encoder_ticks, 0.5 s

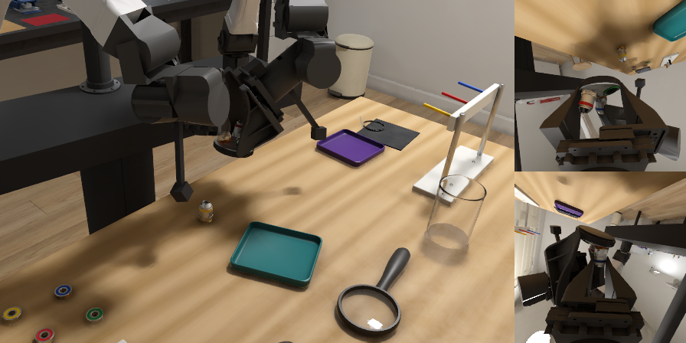R joints 26 31 92 46 20 -89, 381 17 131, -35 88 -33, -89 -43 -18, 20. L joints 22 26 99 45 36 -86, 392 44 98, -21 -79 -58, 93 -34 11, 69. Camera 982 -435 510, -63 57 -52, 64 77 6
2342,2405,3095,2567,2273,1030,20,2301,2344,3175,2561,2459,1070,69

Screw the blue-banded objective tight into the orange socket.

2385,2215,3573,1636,2510,1764,18,2360,2132,3590,1894,2666,1650,59
